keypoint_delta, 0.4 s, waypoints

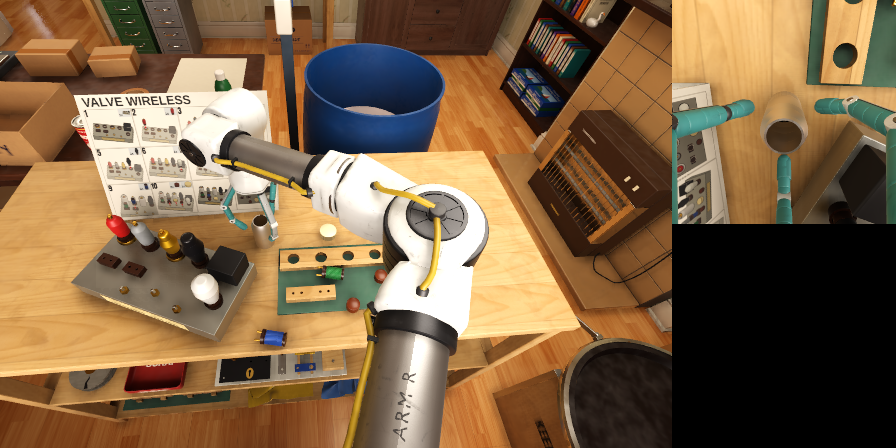R -149 604 448, 0 100 0, -39 0 -92, 70, tips 0 -41 199, 36 21 200, -35 20 199. Base. Camera 674, 4 80 60, 100 -4 0

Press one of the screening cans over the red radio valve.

R500500501486500461517500536t500516500i486492500m513492500 B500500500
